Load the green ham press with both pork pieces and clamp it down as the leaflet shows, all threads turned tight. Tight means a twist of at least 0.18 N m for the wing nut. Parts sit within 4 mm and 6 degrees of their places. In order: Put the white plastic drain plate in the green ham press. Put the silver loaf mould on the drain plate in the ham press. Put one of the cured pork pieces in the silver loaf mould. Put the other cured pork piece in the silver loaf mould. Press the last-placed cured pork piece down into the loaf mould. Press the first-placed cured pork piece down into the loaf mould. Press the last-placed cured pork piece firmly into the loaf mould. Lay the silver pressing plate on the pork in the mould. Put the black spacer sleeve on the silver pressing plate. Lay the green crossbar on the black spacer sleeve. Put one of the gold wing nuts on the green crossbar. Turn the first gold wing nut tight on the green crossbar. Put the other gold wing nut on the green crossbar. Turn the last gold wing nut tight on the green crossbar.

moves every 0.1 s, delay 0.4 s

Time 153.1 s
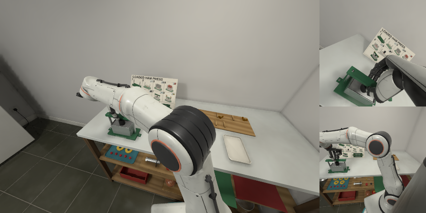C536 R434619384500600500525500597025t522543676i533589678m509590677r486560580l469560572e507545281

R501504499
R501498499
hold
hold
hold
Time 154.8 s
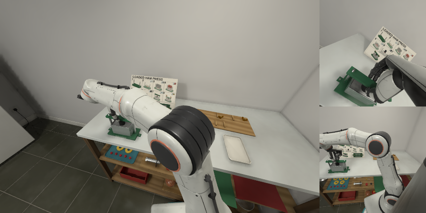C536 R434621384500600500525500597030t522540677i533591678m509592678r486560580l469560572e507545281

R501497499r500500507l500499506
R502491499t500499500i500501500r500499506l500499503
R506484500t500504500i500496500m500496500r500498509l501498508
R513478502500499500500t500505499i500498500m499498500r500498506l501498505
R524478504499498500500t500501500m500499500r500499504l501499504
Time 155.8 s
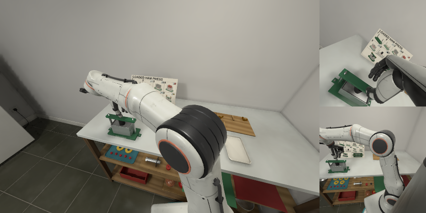C536 R439613385500600500524500597030t522541676i533593678m509593678r486557593l469555584e511543280

R560508509l500500501
R560509509
R560510509
R561511509
R561510509501500499500
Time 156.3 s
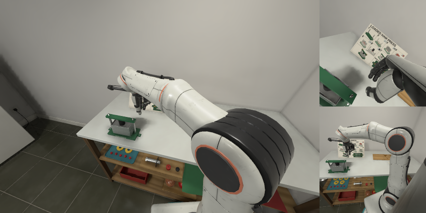C536 R471612390499600499518501598028t522542676i533592678m509592677r486557594l470555584e525539271

R560510509
R560510509
R560511509
R560511508
R560510509
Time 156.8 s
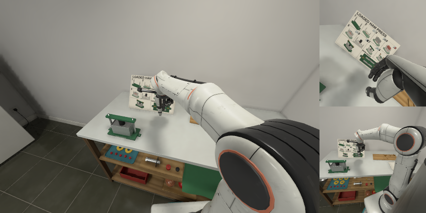C536 R503618396499600499517501598028t521542676i533592678m509592677r486557594l470555585e532538265

R561511509
R560511509
R560510509501500499500
R560510509
R560511509
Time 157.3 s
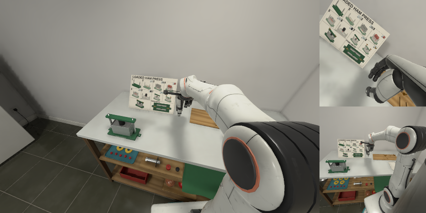C536 R532624400499600499517501598028t521542676i533592678m509592677r486557594l470555585e534538266

R560511509
R559511509
R559511509
R559511509501500499500
R559511508
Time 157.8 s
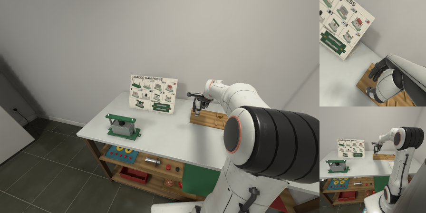C536 R568631405499600499517501599028t521542676i533592678m509592677r486557594l470555585e539539275

R558511508500499499500
R557511508
R554511507501499499500
R548511505501498499500
R539509504
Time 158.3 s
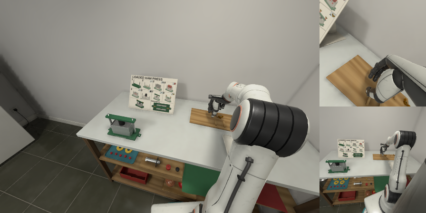C536 R600637410499600499516501599028t521542676i533592678m509592677r486557594l470555585e551545288

R526505503501499499500
R514502502
hold
hold
hold
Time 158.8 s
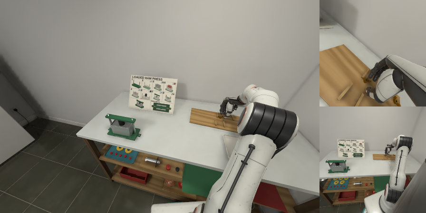C536 R625643413499600498513502599028t521542676i533592678m509592677r486557594l470555585e565555300

R499498499
hold
hold
hold
hold
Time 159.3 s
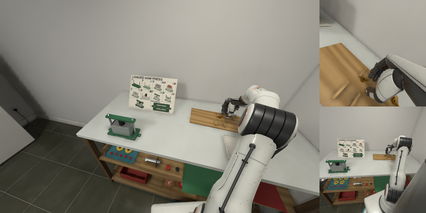C536 R629644414500600499513501599028t521542676i533592678m509592677r486557594l470555585e568557301

R498498499
R497498499
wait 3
R497498504503499500500
R493498509505498500500
R490499514507498500500
R488500517509498499500
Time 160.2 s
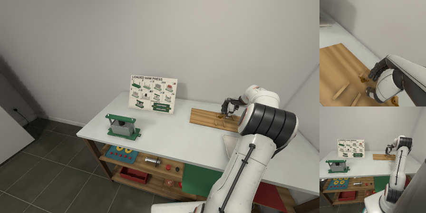C536 R628643414500600499513501599028t521542676i533592678m509592677r486557594l470555585e567556301

R490503515508498499500
R493505510506498499500
R497505505
R498503501
R499501499
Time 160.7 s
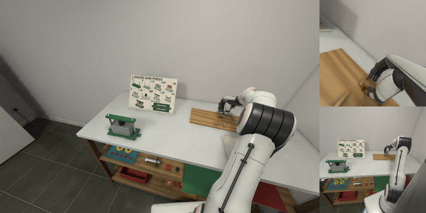C536 R624643421501600509510491599028t521542676i533592678m509592677r486557594l470555585e566556301

hold
hold
hold
R499501499
R499504499
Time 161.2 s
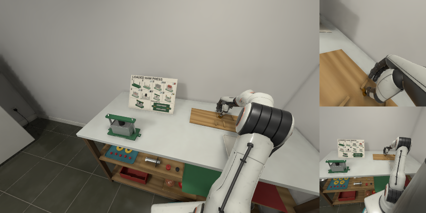C536 R623646424501599514508486599028t521542676i533592678m509592677r486557594l470555585e566557302

R499505499
R499504499
R499499499
hold
Rt500499500
hold
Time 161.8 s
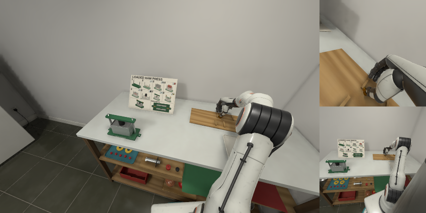C536 R623647424501599514508486599028t521542676i533592678m509592677r486557594l470555585e566557302

Rt500498501
hold
R500499499
hold
R501499498
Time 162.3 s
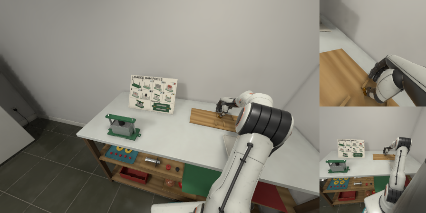C536 R623647424501599514508486599029t521542676i533592678m509592677r486557594l470555585e566557302

R503499498
R505499498
R507500498
R508500498
R508499498
R507499498
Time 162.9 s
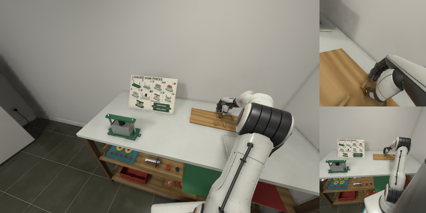C536 R623647424501599514508486599029t522541677i533592678m509592677r486557594l470555585e567557302

R505497499
R502495499t498499499
R502492496499500501500
R503489492498500501500t500501499
R506489486495500500500t501501500
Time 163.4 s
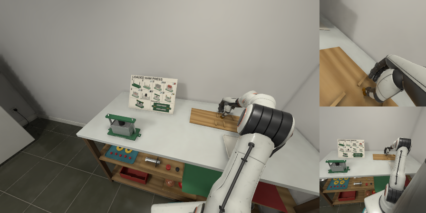C536 R627647423501599514508486599029t522541677i533592678m509592677r486557594l470555585e569559303

R507492482492500500500
R508496481492500500500
R507498484493500500500
R503499490
R500499496498500500500
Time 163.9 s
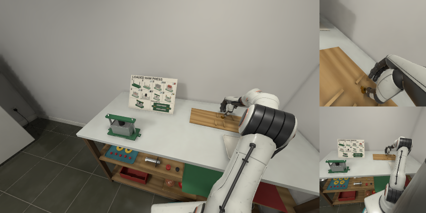C536 R629644420500600510508490599029t521541676i533592678m509592677r486557594l470555585e569558302

hold
hold
hold
R498499500
R496500502500499500500
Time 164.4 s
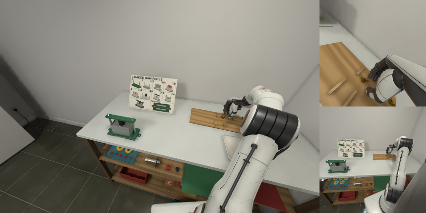C536 R632643413500600500508500600029t521541676i533592678m509592677r486557594l470555585e570558301

R492502504500498500500
R490503505500497500500
R490506505
R492508504500498500500
R494509502
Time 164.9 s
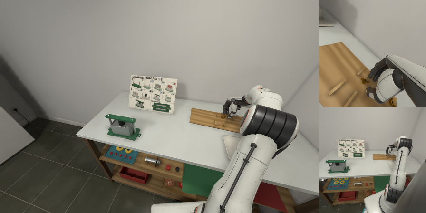C536 R632643414500600500508500600029t521541676i533592678m509592677r486557594l470555585e570559302

R497507500
R498505499
R499503499
hold
hold
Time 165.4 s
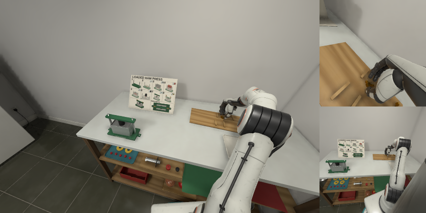C536 R627648417500600499504501600029t521541676i533592678m509592677r486557594l470555585e570560304

hold
R499499500500499499500
R499499500501499499500
R499500499
R499502498
R499504499
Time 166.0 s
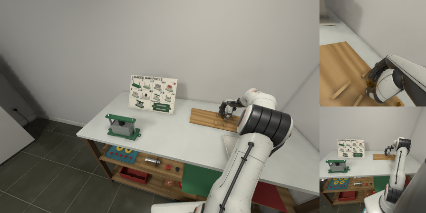C536 R627649417500600500504500600029t521541676i533592678m509592677r486557594l470555585e570560304

R499505499
R499505499
R500504499
R499499499
hold
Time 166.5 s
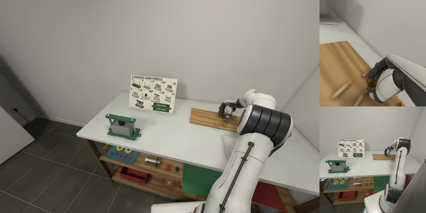C536 R627651417500600500503500600029t521541676i533592678m509592677r486557594l470555585e570560304

hold
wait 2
Rt499500501
R500498499t500503500i500495500m500496500
R501498499500500500500t500504500
Rt500505500i500495500m500496500
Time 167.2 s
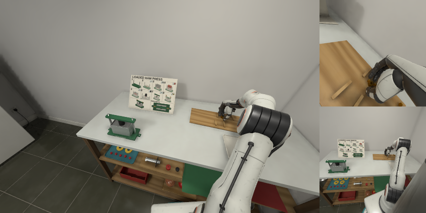C536 R627651417500600500503500600029t522542676i533592678m509592677r486557594l470555585e570560304

Rt500504500i500495500m500496500
Rt500504500i500495500m500496500
Rt500504500i500495500m500496500
R499499499t500504500i500495500m500496500
Rt500504500i500495500m500496500
Rt500505500i500499500m500496500
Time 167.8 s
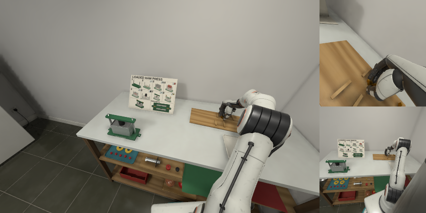C536 R627651417500600500503500600017t522547677i533585678m509586678r486557594l470555585e570560304

Rt500500499m500495500
Rt500503499i500497499m500499500
Rt500508497i499494498m500498498r500500497l500501498
Rr500500496l501501496
Rt501509498m499497499r500500496
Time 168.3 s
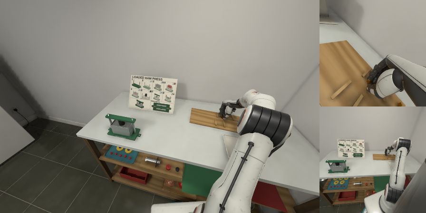C536 R627651417500600500503500600008t522551677i534580679m509581678r486557594l470555585e570560304

Rt501509498m499496499r500500496l501501496
Rr500500496l501501497
Ri499495499m500496498r500501496l501501497
R499496499t502509497r500501496l500501497
R499490499r500501496l500500497
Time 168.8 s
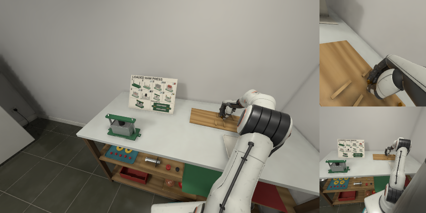C536 R627651417500600500503500600006t521552676i534578678m509581678r486557590l470556581e570560304

R495482498t501510497i499495498r500501496l500501497
R488474498500498500500t501510497r500501496l500501497
R477473497500495500500m500495498r499501497
R464475495500493500500t502511497i499494498r499502498l500501498
R453481493499492500500t502512496m500494497
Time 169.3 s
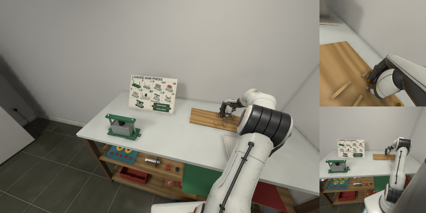C536 R627649417500600500503500600006t521552676i534578678m509581678r486558584l470558576e570560304

R444485493499490500500r500502499
R441489492499489500500i498494498
R439489492500489501500
R439489492500489501500
R440489492499489501500
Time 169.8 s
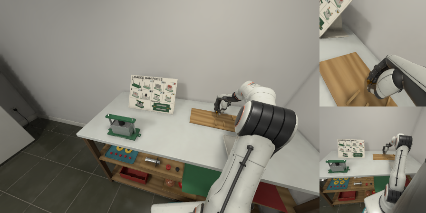C536 R610637415501600500492500600005t522553676i534578678m509581678r486560580l469560572e562553298

R440489492499489501500
R440489492499489502500
R440489492499489502500
R440489492499489501500
R440489492500489501500
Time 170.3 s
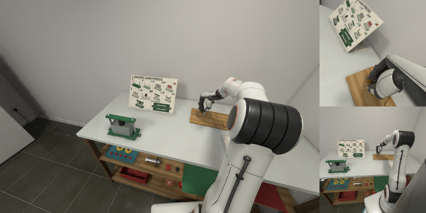C536 R577631411502600500472500596005t522553676i534578678m509581678r486561579l469560572e550545290

R440489492500488501500
R441489492500489501500
R440489492499489501500
R439489492499489502500
R440489493500489502500
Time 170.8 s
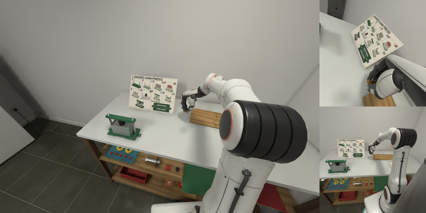C536 R545626408501600500453500588005t522553676i534578678m509581678r486561579l469560572e541541283

R440489492500489501500
R440489492500489501500
R441489493500489502500
R441489492500489502500
R441489492500489501500
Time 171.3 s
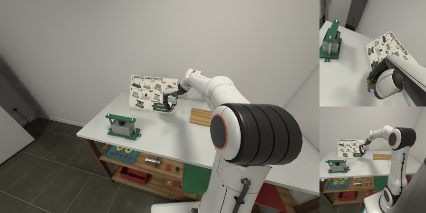C536 R512621404501600500435501576005t522553676i534578678m509581678r486561579l469560572e535540280

R441489493500489501500
R441489493500489502500
R441489493500489502500
R441489492500489502500
R441489492500489501500
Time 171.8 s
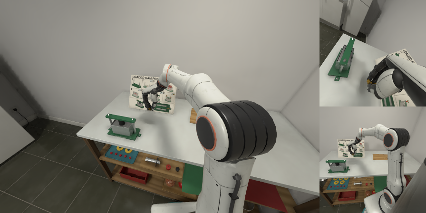C536 R480615401502600500421502561005t522553676i534578678m509581678r486561579l469560572e529541283

R441489492500489501500
R442489493501490502500
R444491493501490502500
R448493493500490502500
R455499494500492502500
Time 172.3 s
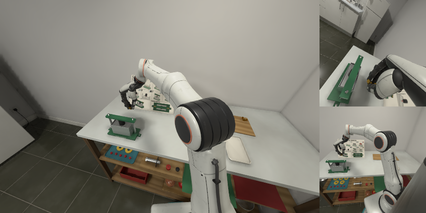C536 R447610397502600499410502543005t522553676i534578678m509581678r486561579l469560572e520545291

R467504496500494502500
R481508497500496501500
R493509499
R499506500
hold
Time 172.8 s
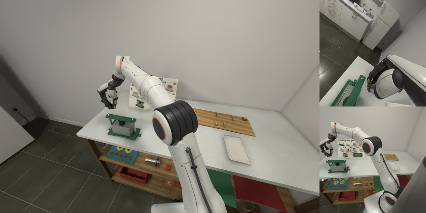C536 R419607394501600500404501527005t522553676i534578678m509581678r486561579l469560572e507555302

hold
hold
hold
R502499499
R503499499
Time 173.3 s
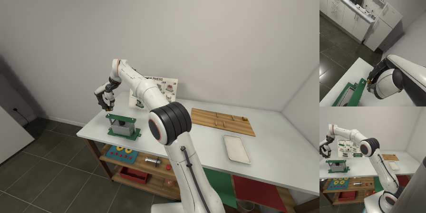C536 R415611394501600500403501525005t522553676i534578678m509581678r486561579l469560572e504557304

R503499499
Rt502511497m499493497
hold
hold
hold
hold
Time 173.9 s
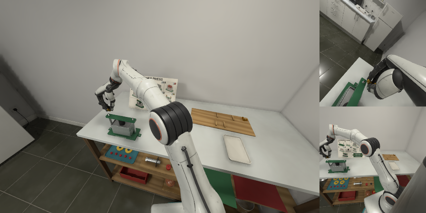C536 R416611394501600500403501525005t522553676i534578678m509581678r486561579l469560572e504557304

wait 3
R501499498
R500500496
R499500494
R499500494
R499501494
R499501494
R499501494500500501500
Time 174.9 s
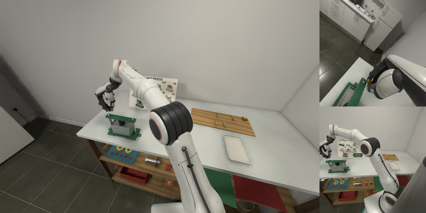C536 R416611393501600500403501525005t522552676i534578678m509580678r486561579l469560572e504557303

R499501494
R499501494
R499501496
R500503498
R501504499
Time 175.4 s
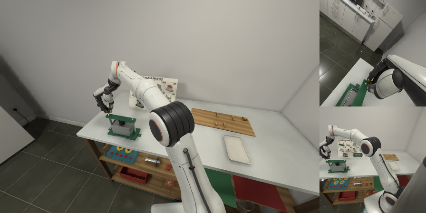C536 R414612391500600500403500525005t522552676i534578678m509580678r486561579l469560572e505555301

R501504499
R502505499
R501505499
R501504499
R501505500
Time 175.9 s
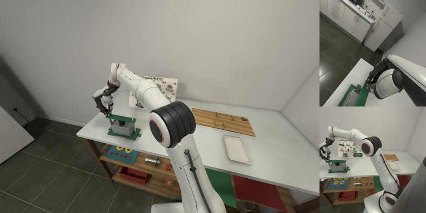C536 R414614389500600500403500525005t522552676i534578678m509580677r486561579l469560572e505554300

R501499499
hold
hold
hold
hold
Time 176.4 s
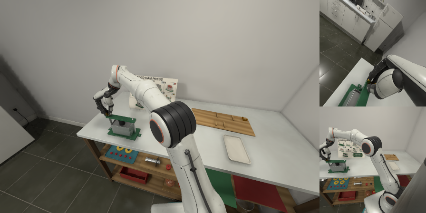C536 R414616389499600500403500525005t522552677i534577678m509580677r486561579l469560572e505554300

hold
R501499500t501510497i499496498m500495497
Rt500504499i500498499m500498499
Rt500499500i500501500m500501500
Rt500499500
Rt500498500i500502500m500502500
Rt500498500i500503500m500503500
Rt500496500i500505500m500505500r500500501l500500501
Rt500492500i500512500m500509501r500497504l500499502
Rt500494500i500510500r500497509l501497507
Ri500506500r500498506l501498505
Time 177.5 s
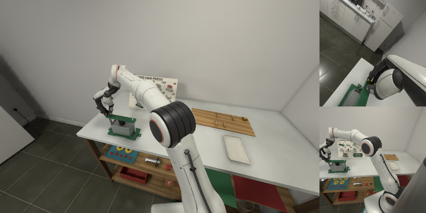C536 R414616389500600500403500525008t522550677i534579678m509581677r486561579l469560572e505554300

Rl501498507
Rr500500503l501499506
Rt500499500m500501500l501498504
R499498500t500496500i500504500m500504500r500500503l500500502
R495498501501500500500r500500503l500500501
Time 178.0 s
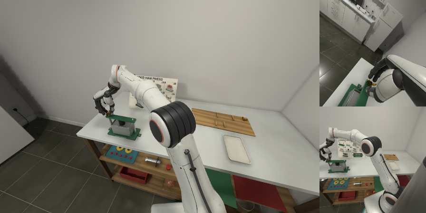C536 R414616389500600500403500525027t522542677i534591678m509591678r486558587l469557578e505554300

R490499495l500500501
R486499487500501500500t500499500r500500503
R482498489500502500500
R480498498501502500500
R481499508500502500500
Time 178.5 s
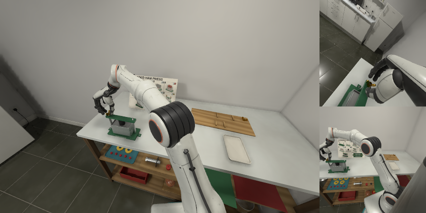C536 R412616390500600500403500525034t522539677i534594678m509594678r486557591l469556584e504555301

R487500517500502500500t500504499
R499500523501502501500t499505499
R510499524501502501500t496505499
R520498517t495503499
R525500507500501501500
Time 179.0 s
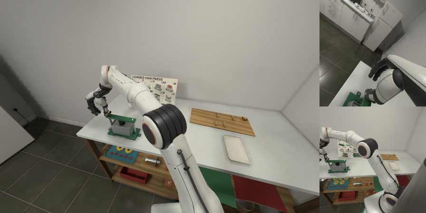C536 R403616388501600500404501528039t523534677i534595678m509595678r486557594l469555584e499559302

R524500494500502501500t496497500
R518499484501502500500t498496501
R507498477501502500500t500496501
R497499476t502496501
R487499481500502499500
